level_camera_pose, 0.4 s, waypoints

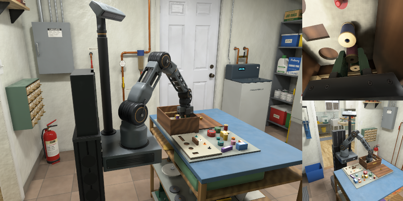R 225 494 1276, 4 99 -14, 96 0 27, 26. Base. Camera 561, 0 26 96, 100 1 0
R556624569504599486596500527026 B500500500

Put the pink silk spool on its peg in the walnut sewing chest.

R556624569504599486596500527036
